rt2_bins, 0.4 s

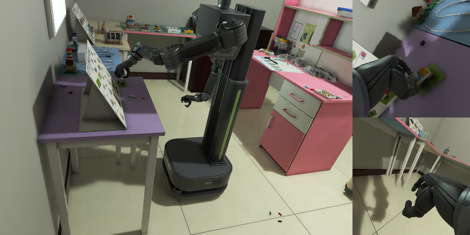R 49 -319 499, 46 -10 -88, 43 -84 32, 16, tips 13 19 90, 14 59 92, 5 37 62, -8 34 55, -18 32 50. L 546 -101 801, 5 13 -99, -100 3 -4, 6, tips 15 -25 90, 16 -50 91, 6 -38 53, -9 -36 47, -18 -35 43. Base. Camera 674 1213 1361, -31 -80 -51, -95 28 13

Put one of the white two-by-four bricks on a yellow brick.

0 128 128 128 128 128 128 202 128 128 128 128 128 128 128 128 128 128 128 128 128 128 128 129 128 128 128 128 128 255 128 129 129 128 128 128 128 128 128 128 128 128 128 128 128 128 128 128
